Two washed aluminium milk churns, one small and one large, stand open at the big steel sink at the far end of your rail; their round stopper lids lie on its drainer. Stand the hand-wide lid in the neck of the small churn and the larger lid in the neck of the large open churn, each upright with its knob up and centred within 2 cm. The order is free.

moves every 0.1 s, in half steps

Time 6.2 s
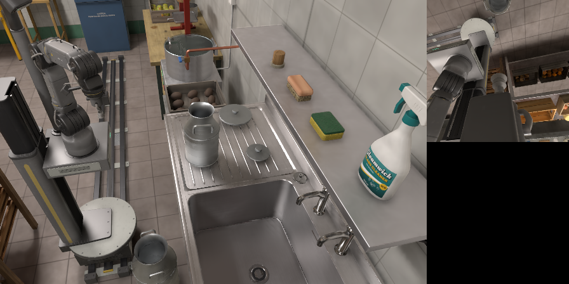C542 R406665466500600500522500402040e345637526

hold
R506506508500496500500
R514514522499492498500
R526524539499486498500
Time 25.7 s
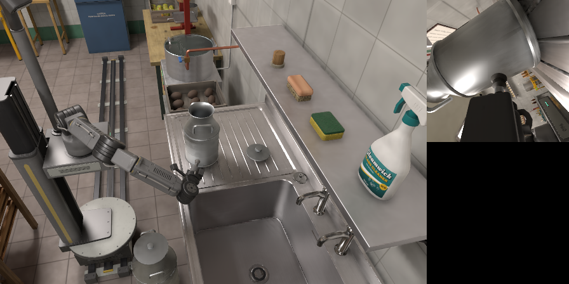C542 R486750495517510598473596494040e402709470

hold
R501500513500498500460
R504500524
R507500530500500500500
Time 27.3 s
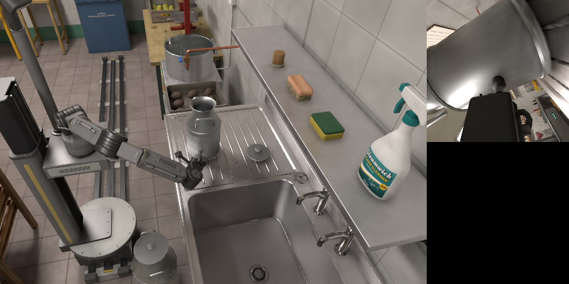C542 R490750515516510598473596495000e405705474

R509500555
R508498553
R508498553
R508498553
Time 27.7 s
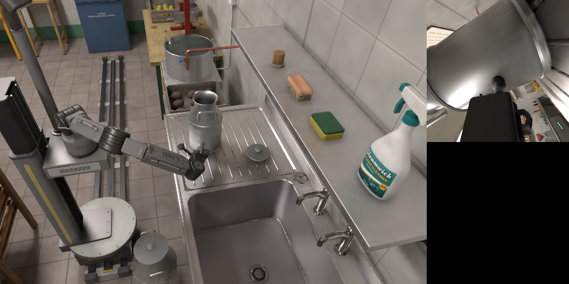C542 R492750527517510598473596495000e407703477

R510498552
R511500554
R508500553
R508500553
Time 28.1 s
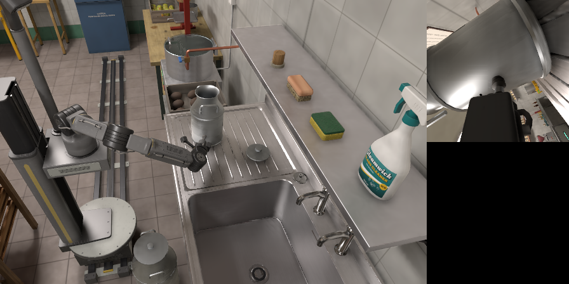C542 R494750539516510598473596495000e410703481

R509498551
R507498545
R505500535
R504500520
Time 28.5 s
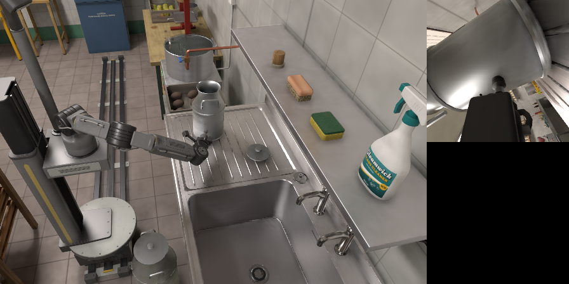C542 R495751548516510598473596495000e412703484

R502498505
hold
R499498498
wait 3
R499498498
hold
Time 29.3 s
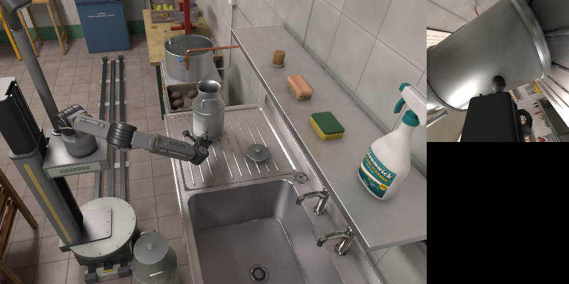C542 R495750548516510598473596495000e413703485

hold
hold
R500498500500500500530
hold
hold
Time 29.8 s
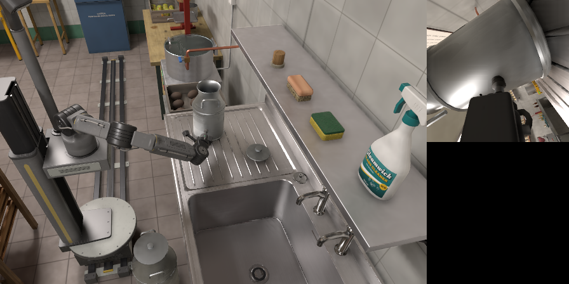C542 R495750548516510598473596495040e413703485

hold
R499500498498500501500
R500502500
R498502490
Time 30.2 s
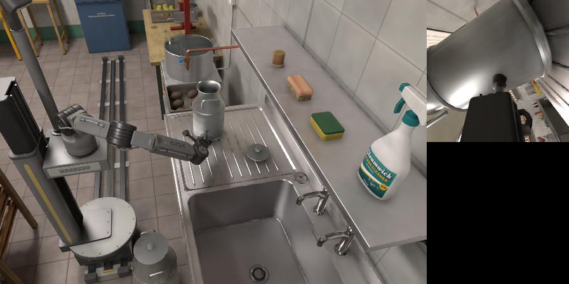C542 R495750548516510598473596494040e413702485

R495500474498500501500
R493494459492500501500
R492486458482500504500
R494482466474500505500
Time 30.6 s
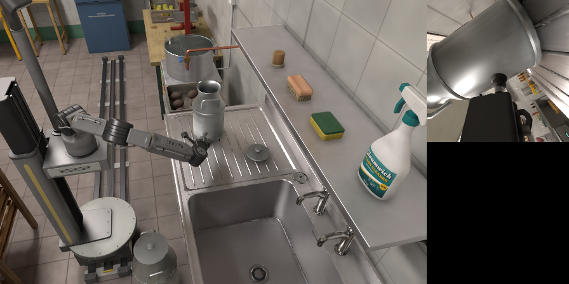C542 R494748540516520597471595485040e410698483

R495478474469500505500
R496478480466500506500
R496478482466500506500
R497478484466498506500
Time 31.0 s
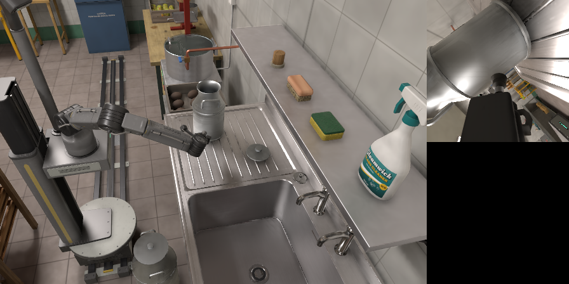C542 R493743535515545588467586462040e407685488

R497478484466500506500
R498478486465500505500
R498480486466500506500
R498480486466500506500
